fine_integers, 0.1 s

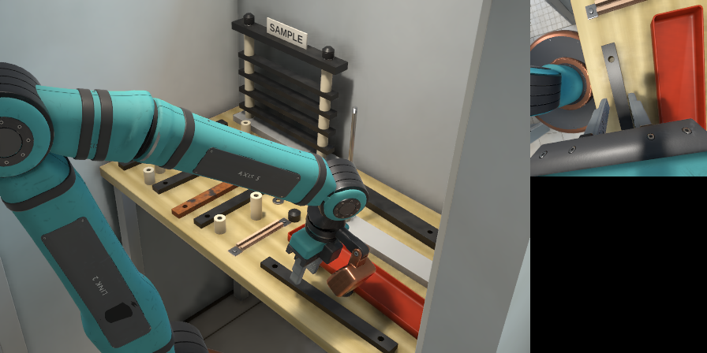R 335 -64 50, -6 25 -97, 100 0 -6, 35. Camera -393 -704 945, 57 59 -57, 72 -69 0
33461,-6395,4980,-20654,-20605,-1995,3486

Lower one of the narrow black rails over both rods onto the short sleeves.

33505,-6384,3558,-20662,-20604,-1996,3486
